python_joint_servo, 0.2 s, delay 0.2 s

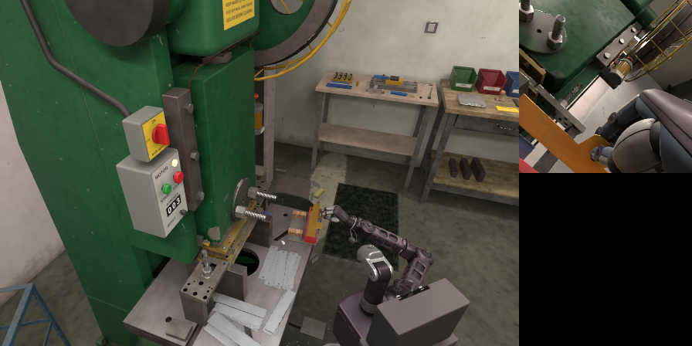R joints 66 63 -53 118 -13 -3 97, 521 -99 845, 65 70 -31, 18 25 95, 0, tips 13 35 103, 20 42 105, 5 42 105, -9 36 47, -18 35 43. Torso joints 267. Base. Camera -434 581 1866, 76 -30 -57, -37 -93 0
arm.servo_j([1.152, 1.101, -0.928, 2.062, -0.220, -0.045, 1.693])
arm.gripper.move(0.000)
arm.move_thumb(0.013, 0.035, 0.103)
arm.move_index(0.020, 0.042, 0.105)
arm.move_middle(0.005, 0.042, 0.105)
arm.move_ring(-0.009, 0.036, 0.047)
arm.move_little(-0.018, 0.035, 0.043)
torso.move(0.267)
base.move(0.000, 0.000, 0.000)

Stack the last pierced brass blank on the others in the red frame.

arm.servo_j([0.981, 1.080, -0.808, 2.068, -0.254, -0.009, 1.658])
arm.move_thumb(0.018, 0.067, 0.083)
arm.move_index(0.014, 0.023, 0.095)
arm.move_middle(0.003, 0.025, 0.093)
arm.move_little(-0.018, 0.034, 0.043)
